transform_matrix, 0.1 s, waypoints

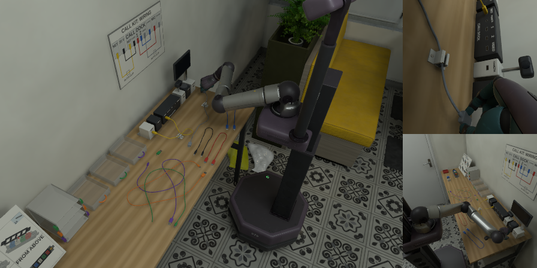R 617 -189 859, 44 -24 -86, 49 87 1, 5, tips 14 33 124, 15 61 125, 7 45 63, -10 43 56, -22 42 51. Base. Camera -123 1251 2112, 32 -62 -72, -88 -47 0
matrix: -0.750 0.491 0.443 0.617 0.431 0.871 -0.235 -0.189 -0.502 0.015 -0.865 0.859; gripper: 0.005; thumb: 0.014 0.033 0.124; index: 0.015 0.061 0.125; middle: 0.007 0.045 0.063; ring: -0.010 0.043 0.056; little: -0.022 0.042 0.051
base: 0.000 0.000 0.000

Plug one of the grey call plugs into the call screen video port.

matrix: -0.844 0.227 0.486 0.640 0.209 0.974 -0.093 -0.193 -0.494 0.023 -0.869 0.868; gripper: 0.000; thumb: 0.016 0.045 0.120; index: 0.018 0.047 0.120; middle: 0.007 0.045 0.062; ring: -0.011 0.044 0.055; little: -0.021 0.041 0.051
